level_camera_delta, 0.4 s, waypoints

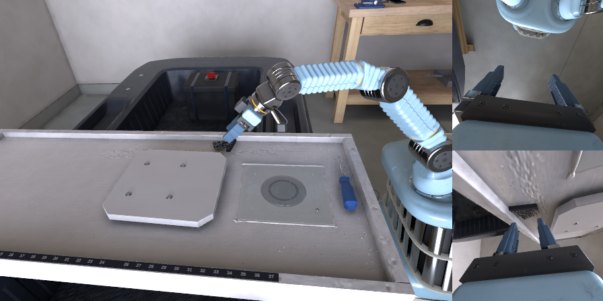R -18 466 728, -65 75 16, -23 0 -97, 41. L 798 337 517, 0 100 0, 99 0 -13, 94. Camera 1298, -4 59 81, 100 7 0

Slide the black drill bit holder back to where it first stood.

R534438472500501501540 L500500500500500500500
